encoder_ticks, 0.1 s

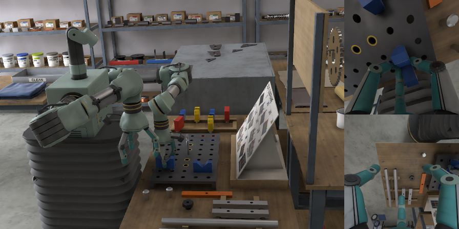R joints 140 73 -116 126 -109 124 129, 328 -361 260, 0 0 -100, 50 87 0, 104, tips 0 -60 146, 52 30 147, -52 30 147. L joints 95 4 -100 111 -119 93 -6, 363 -70 78, 2 -3 -100, 7 -100 3, 15, tips 0 27 146, 8 -7 144, -3 -8 140. Torso joints 277. Base. Camera 659 -1591 867, -15 92 -35, 99 14 -7
3647,2874,730,3482,811,3464,3511,104,0,-60,146,52,30,147,-52,30,147,3125,2089,914,3316,691,3112,1978,15,0,27,146,8,-7,144,-3,-8,140,277,0,0,2048

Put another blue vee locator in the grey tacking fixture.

3647,2874,731,3482,811,3464,3511,104,0,-60,146,52,30,147,-52,30,147,3120,2089,912,3323,675,3114,2014,0,0,-5,129,3,13,135,3,14,127,277,0,0,2048
